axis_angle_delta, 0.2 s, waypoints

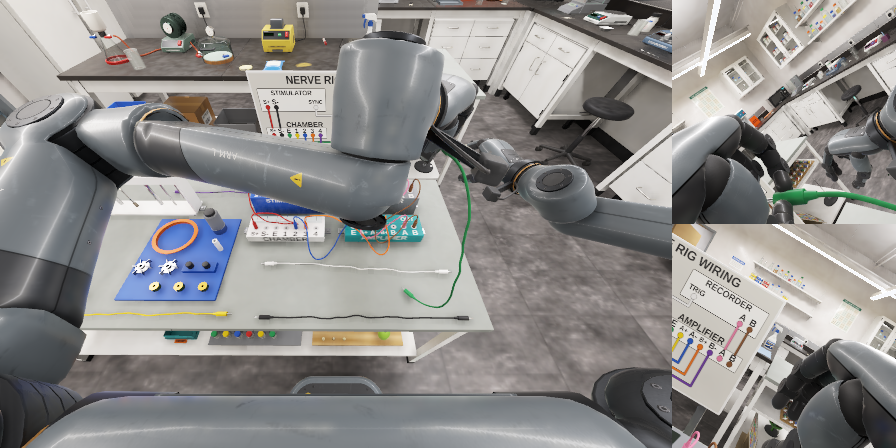R 586 -312 299, 54 17 -82, 84 0 55, 27, tips 17 25 123, 25 69 125, 6 69 125, -13 40 66. L 440 -157 461, 38 -27 -89, -70 54 -46, 0, tips 17 -33 108, 25 -54 109, 6 -45 64, -14 -42 56. Base. Head 0 52. Camera 126 0 664, 62 0 -79, 0 -100 0

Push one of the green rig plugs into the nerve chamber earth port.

right position: 1.4 3.9 0.6; rotation: 1.00 0.03 -0.09 5.9; gripper: 2.8; thumb: -0.1 0.0 0.0; index: 0.0 0.0 0.0; middle: 0.0 0.1 0.0; ring: 0.0 0.1 -0.1
left position: 0.0 0.0 0.0; gripper: 0.1; thumb: 0.3 -1.0 -0.4; index: -0.1 1.1 -0.8; middle: 0.0 0.0 0.1; ring: 0.0 0.1 0.1
base: 0.0 0.0 0.0
